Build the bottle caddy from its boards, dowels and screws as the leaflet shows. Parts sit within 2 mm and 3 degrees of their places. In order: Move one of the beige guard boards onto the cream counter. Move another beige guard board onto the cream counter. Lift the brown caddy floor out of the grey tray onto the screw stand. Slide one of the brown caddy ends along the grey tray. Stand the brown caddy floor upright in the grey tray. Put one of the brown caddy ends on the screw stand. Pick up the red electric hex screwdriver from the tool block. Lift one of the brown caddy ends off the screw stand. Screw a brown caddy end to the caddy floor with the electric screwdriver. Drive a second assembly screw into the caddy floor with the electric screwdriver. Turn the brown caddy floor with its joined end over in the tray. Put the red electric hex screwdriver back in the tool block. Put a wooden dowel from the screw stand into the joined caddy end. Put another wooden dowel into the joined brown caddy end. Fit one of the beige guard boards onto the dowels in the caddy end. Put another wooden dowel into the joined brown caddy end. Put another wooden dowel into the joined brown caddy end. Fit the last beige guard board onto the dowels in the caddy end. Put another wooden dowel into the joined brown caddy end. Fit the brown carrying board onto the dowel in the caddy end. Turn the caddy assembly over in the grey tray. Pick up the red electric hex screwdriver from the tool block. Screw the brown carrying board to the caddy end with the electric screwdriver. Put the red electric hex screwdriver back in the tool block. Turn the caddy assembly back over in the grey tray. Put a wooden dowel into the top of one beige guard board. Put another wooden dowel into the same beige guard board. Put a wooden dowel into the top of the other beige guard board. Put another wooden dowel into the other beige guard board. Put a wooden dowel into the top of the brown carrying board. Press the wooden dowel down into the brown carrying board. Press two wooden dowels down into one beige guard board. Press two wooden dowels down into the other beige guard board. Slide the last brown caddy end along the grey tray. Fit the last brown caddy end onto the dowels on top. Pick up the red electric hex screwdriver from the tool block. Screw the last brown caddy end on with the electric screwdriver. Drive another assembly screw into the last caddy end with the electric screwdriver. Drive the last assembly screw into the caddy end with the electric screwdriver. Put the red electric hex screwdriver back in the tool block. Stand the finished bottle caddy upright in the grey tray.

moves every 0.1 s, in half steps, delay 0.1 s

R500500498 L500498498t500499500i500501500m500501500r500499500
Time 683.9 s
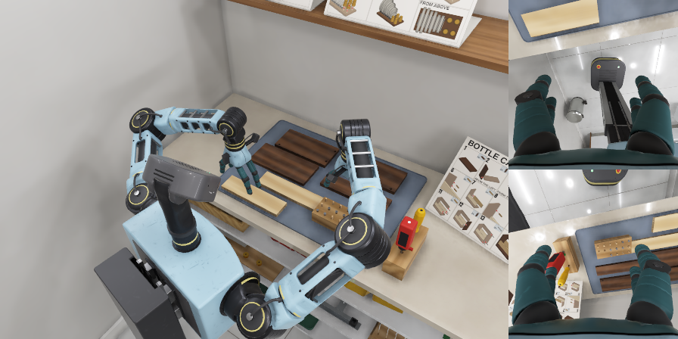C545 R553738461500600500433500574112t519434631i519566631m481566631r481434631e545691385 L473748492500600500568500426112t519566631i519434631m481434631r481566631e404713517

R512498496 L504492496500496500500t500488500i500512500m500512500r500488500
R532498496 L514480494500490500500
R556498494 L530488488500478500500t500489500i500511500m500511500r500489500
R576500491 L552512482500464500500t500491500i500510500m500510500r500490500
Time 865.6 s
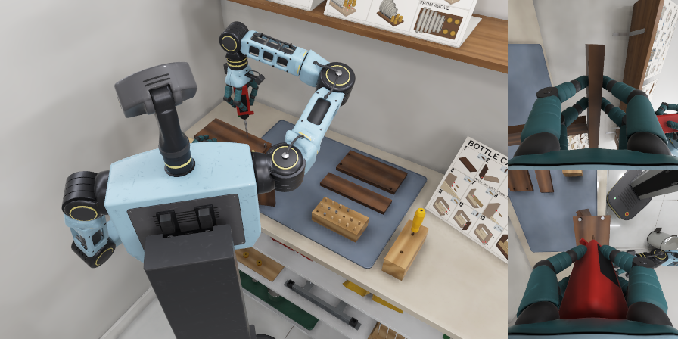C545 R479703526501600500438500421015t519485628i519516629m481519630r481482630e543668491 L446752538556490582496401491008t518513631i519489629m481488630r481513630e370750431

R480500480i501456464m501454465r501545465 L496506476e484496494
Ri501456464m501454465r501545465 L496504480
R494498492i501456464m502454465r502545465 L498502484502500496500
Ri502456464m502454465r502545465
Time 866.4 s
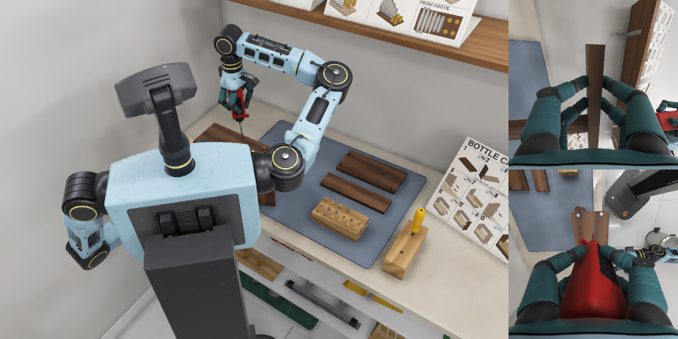C545 R475703523501600499438500421015t519485628i519516629m481519630r481482630e542667492 L445753534556488582493401490008t518513631i519489629m481488630r481513630e367749429

Ri502456464m502454465r502545465
Ri502456464m502454465r502545465 Lt500468480i499542466m499542466r499455460
Ri502456464m502454465r502545466
Ri502456464m502454465r502545466
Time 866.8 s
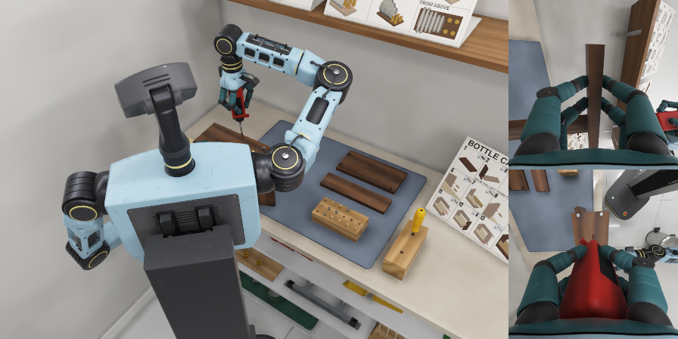C545 R475703523501600499438500421015t519485628i519516629m481519630r481482630e542667492 L445753534556488582493401490008t519513631i519488630m481488630r481513630e367749429

Ri502456464m502454465r502545466
R498498496502500500500i502456464m502454465r502545465
Ri502456464m502454465r502545465
Ri502456464m502454465r502545465
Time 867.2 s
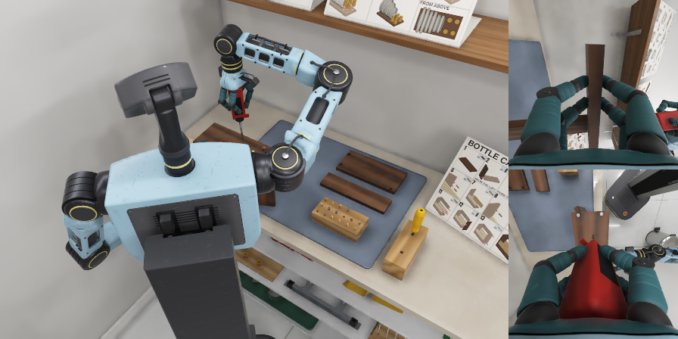C545 R475703523501600500438500421015t519485628i519516629m481519630r481482630e542667492 L445753534556488582493401490008t519513631i519488630m481488630r481513630e367749429

R500496496i502456464m502454465r502545465
Ri502456464m502454465r502545465
Ri502456463m502454464r502545465
Ri502456463m502454464r502545465
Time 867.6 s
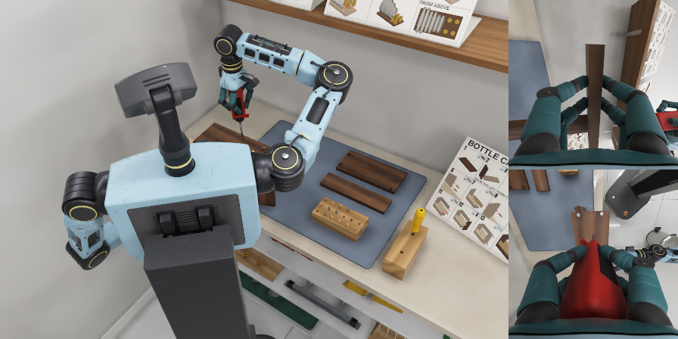C545 R475703523501600500438501421015t519485628i519516629m481519630r481482630e542667492 L445753534556488582493401490008t519513631i519488630m481488630r481513630e367749429

Ri502456463m502454464r502545465
Ri502456463m502454464r502545465
Ri502456463m502454464r502545465
Ri502456463m502454464r502545465
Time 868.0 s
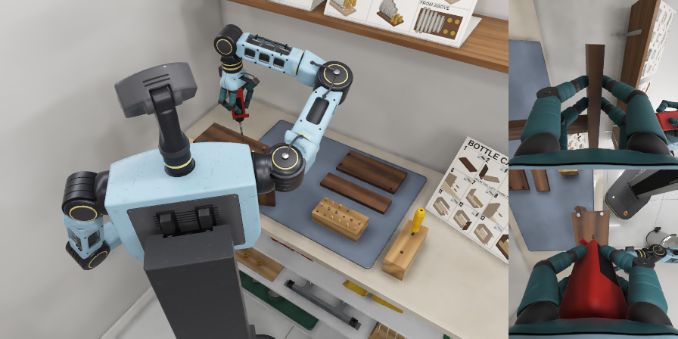C545 R475703523501600500438501421015t519485628i519516629m481519630r481482630e542667492 L445753534556488582493401490008t519513631i519488630m481488630r481513630e367749429

Rt498527485i502456463m502454464r502545465 L500498502498504498500
Ri502456463m502454464r502545465 L502498508498508498500
Ri502456463m502454464r502545465 L506498518498512498500t500469480i499541467m499542467
Ri502456463m502454464r502545465 L506498524498514498500
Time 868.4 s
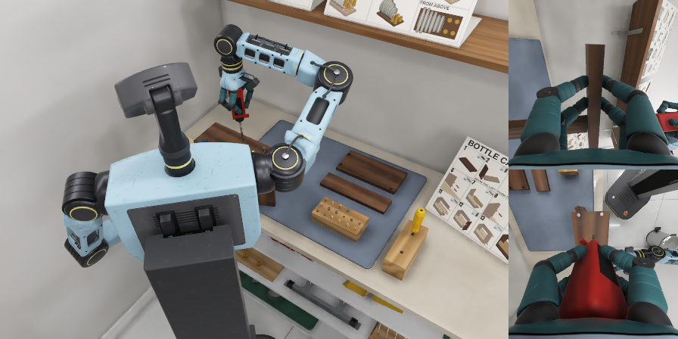C545 R476703523501600500438501421016t519484629i519516629m481519630r481482630e542667492 L445753535558489581493401491008t519513631i519488630m481488630r481513630e366748431

Ri502456463m502454464r502545465 L508498532498518498500
Ri502456463m502454464r502545465 L510496536498522498500
Ri502456463m502454464r502545465 L512496540498526498500
Ri502456463m502454464r502545465 L514496540500528500500
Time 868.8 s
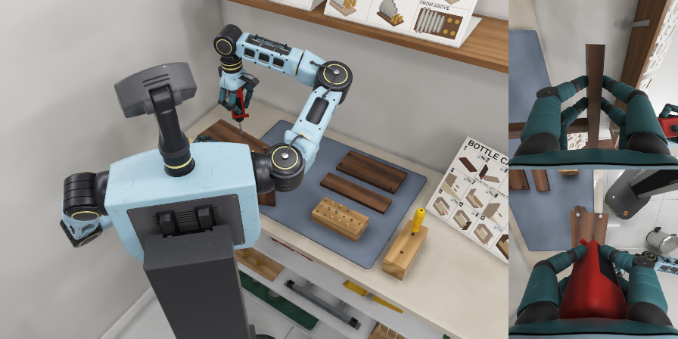C545 R475703524501600500438501421016t519484629i519516629m481519630r481482630e542667492 L447753541566489574491401493008t519513631i519488629m481488630r481513630e360742443

Ri502456463m502454464r502545465 L514496540500528500500
Ri502456463m502454464r502545465 L516498538500526500500
Ri502456463m502454464r503545465 L516496534498524500500
Ri502456463m503454464r503545465 L514496528498522500500
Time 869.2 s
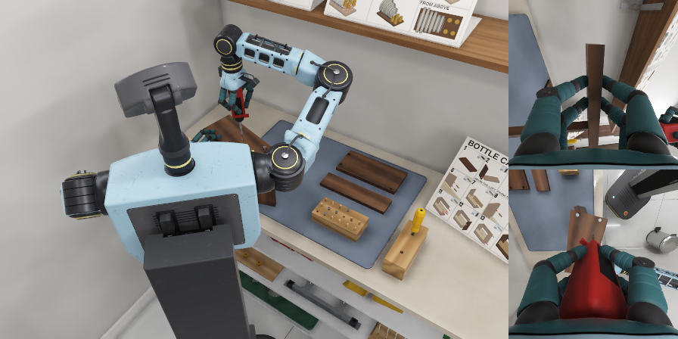C545 R475703524501600500438501421016t519484629i519516629m481519630r481482630e542667492 L450754548577489562490401494008t519513630i519488630m481488630r481513630e359731460

Ri502456463m503454464r503545465 L512496522500518500500t500468479i499542466m499543465r499455459
Ri502456463m503454464r503545465 L510496516500514500500
Ri502456463m503454464r503545465 L506496508
Ri502456463m503454464r503545465
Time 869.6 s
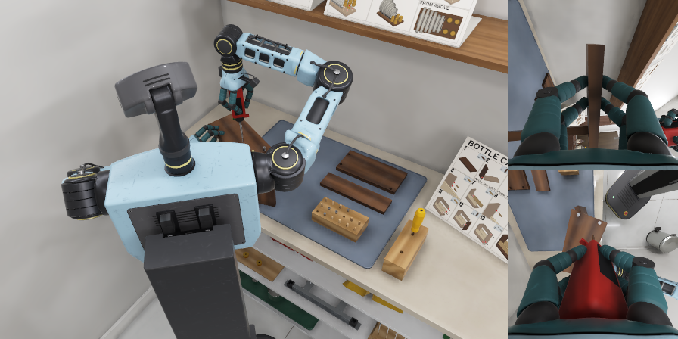C545 R476703524501600500438501421016t519484629i519516629m481519630r481482630e542667492 L453754552584489554490401495008t519513630i519488630m481488630r481513630e363724469

Ri503456463m503454464r503545465
Ri503456463m503454465r503545465
Rt498527486i503456463m503454465r503545465
Ri503456463m503454465r503545465
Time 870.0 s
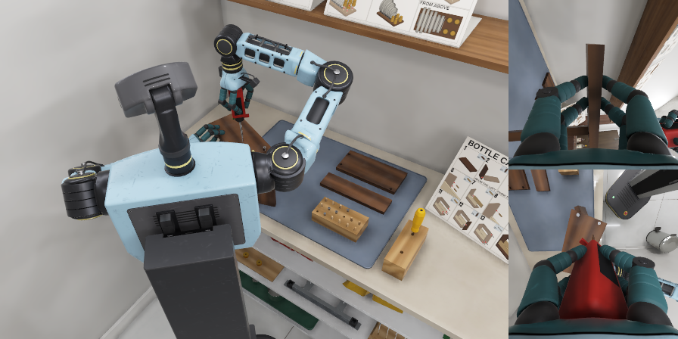C545 R476703523501600500438501421016t519484629i519516629m481519630r481482630e542667492 L453753552584489553490401495008t519513630i519488630m481488630r481513630e363723470

Ri503456463m503454465r503545465
Ri503456463m503454465r503545465
R498498496500498500500i503456463m503454465r503545465 L498498496 B501501499
R496496494i503456463m503454465r503545465 L496498494 B501502497
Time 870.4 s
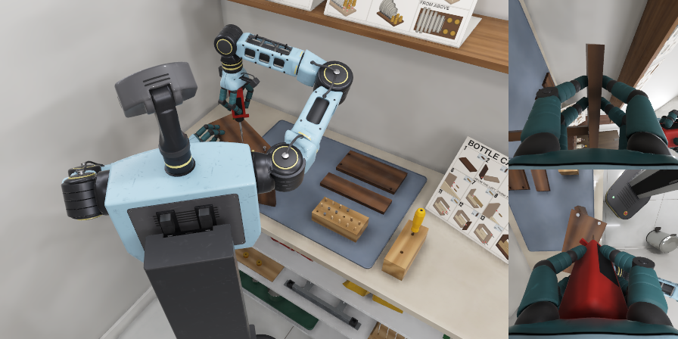C545 R476703524501600500438500421016t519484629i519516629m481519630r481482630e542667492 L453753553584489553490401495008t519513630i519488630m481488630r481513630e363723470

Ri503456462m503454464r503545465 L494498492498498498500 B502502495
R494496492500498500500i503456462m503454464r503545465 L492496490 B503503494
R496496490500496500500i503456463m503454465r503545465 L492496488500496498500 B504504493
R494498490500494500500i503456463m503455465r503545465 L490496488500496498500 B505505491
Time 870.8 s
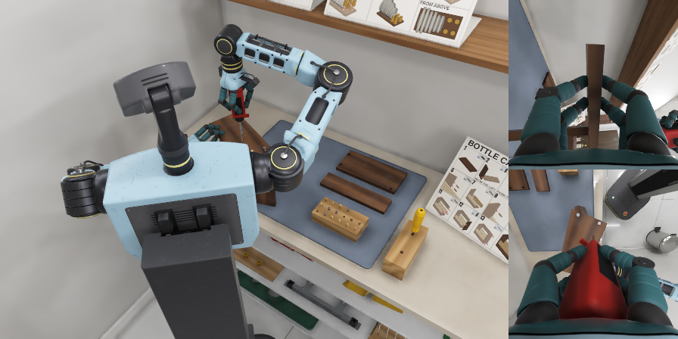C545 R476703524501600500438500421016t519484629i519516629m481518630r481482630e542667491 L453753553584490553490401496008t519513630i519488630m481488630r481513630e362724472

R494498490500494500500i503456463m503454465r503545465 L488498486500494498500 B506506489
R492498490500494500500i503456463m503454465r503545465 L488498484500494498500i499542467 B506507488
R492496488500494500500i503456463m503454465r503545465 L486498482500494498500 B506507487
R490496486500494500500i503456463m503454465r503545465 L484496480500494498500 B507507486
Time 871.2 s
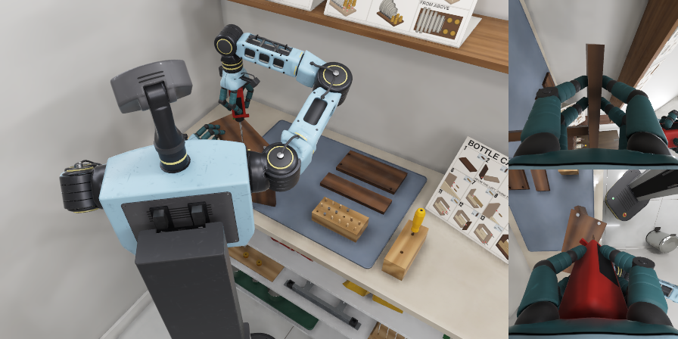C545 R475703524501600500438500421016t519484629i519516629m481518630r481482630e541667491 L453753553584490553490401496008t519513630i519488630m481488630r481513630e359725474

R492496484500492500500i503456462m503454464r503545465 L484496478500494498500 B508508484
R490496486500492500500i503456462m503454464r503545465 L482496480500492498500 B509509483
R490496486500490500500i503456462m503454464r503545465 L482498478500492498500 B510510482
R488496486500490500500i503456463m503455465r503545465 L480498476500490498500 B510511481
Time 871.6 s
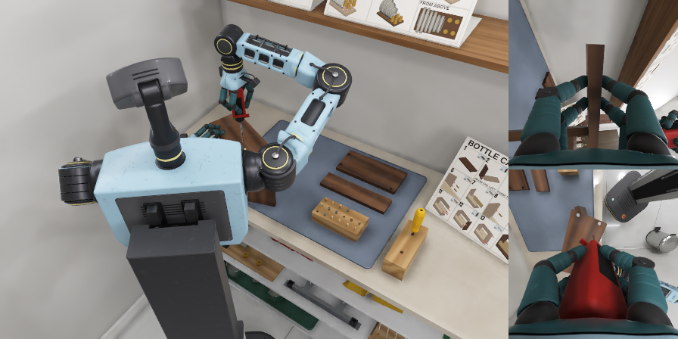C545 R476703524501600500438500421016t519484629i519516629m481518630r481482630e541667490 L453753553584490553490401496008t519513630i519488630m481488630r481513630e355727477

R488498484500490500500i503456463m503455465r503545465 L480496476500490498500 B510511480
R488496482500490500500i503456462m503454464r503545465 L478496474500490498500 B511511480
R488496480500490500500i503456462m503454464r503545465 L478496472500490498500 B511511479
R488496482500490500500i503456462m503454464r503545465 L478498472500490498500 B511512478
